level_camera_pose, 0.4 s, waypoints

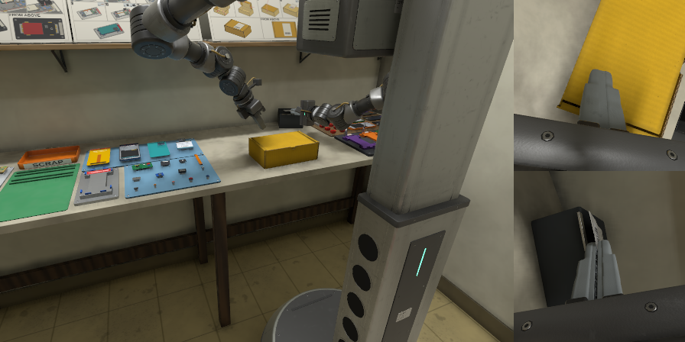R 178 367 1399, -52 15 84, -1 -98 17, 0. L 22 337 1079, 48 82 32, 56 0 -83, 0. Base. Camera 463, 0 44 90, 100 -1 0
R545592600448515584499402517000 L506584520548582532556500417000 B500500500

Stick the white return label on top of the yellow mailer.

R545584597448515584499402517000 L506584519548582532556500417000
